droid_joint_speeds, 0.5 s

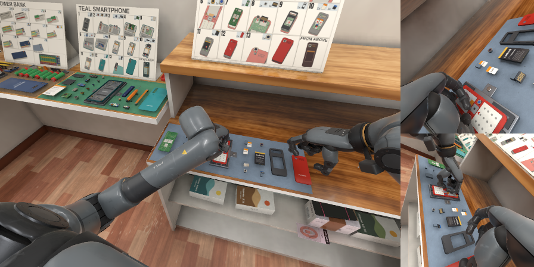R joints 30 57 -23 130 71 -76 5, 504 -124 108, 0 0 -100, 59 81 0, 25, tips 17 18 107, 27 75 109, 6 44 75, -13 40 66. L joints 14 29 -28 125 17 -87 33, 525 133 12, -1 -1 -100, -98 20 1, 0, tips 17 -36 107, 25 -56 109, 6 -44 75, -13 -41 67. Torso joints 531. Base. Camera 125 32 506, 65 27 -71, 39 -92 0

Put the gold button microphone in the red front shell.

[0.00, 0.00, 0.00, 0.00, 0.00, 0.00, 0.00, 0.73, 0.000, 0.000, 0.000, 0.000, 0.000, 0.000, 0.000, 0.000, 0.000, 0.000, 0.000, 0.000, 0.04, -0.03, 0.01, 0.03, -0.05, -0.11, 0.09, 1.00, 0.000, 0.003, 0.000, 0.001, -0.002, 0.000, 0.000, 0.000, 0.000, 0.000, 0.000, 0.000, 0.000, 0.000, 0.000, 0.000]
